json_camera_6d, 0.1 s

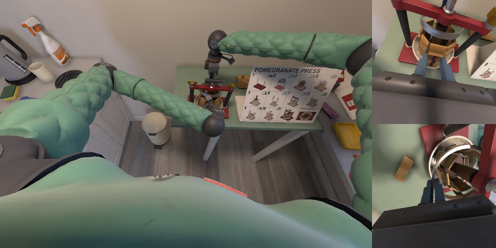R 140 -241 795, -2 65 76, -9 76 -65, 6. L 117 -82 710, 8 -42 90, 100 6 -6, 31. Base. Camera 715, 0 -48 -88
{"right": {"position": [0.140, -0.241, 0.795], "rotation": [0.996, 0.079, -0.046, -0.090, 0.757, -0.647], "gripper": 0.006}, "left": {"position": [0.117, -0.082, 0.710], "rotation": [0.030, -0.905, -0.424, 0.996, 0.063, -0.063], "gripper": 0.031}, "base": [0.000, 0.000, 0.000]}

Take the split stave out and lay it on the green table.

{"right": {"position": [0.140, -0.241, 0.794], "rotation": [0.996, 0.079, -0.046, -0.090, 0.755, -0.650], "gripper": 0.000}, "left": {"position": [0.083, -0.079, 0.714], "rotation": [-0.040, -0.944, -0.329, 0.993, 0.001, -0.121], "gripper": 0.000}, "base": [0.000, 0.000, 0.000]}
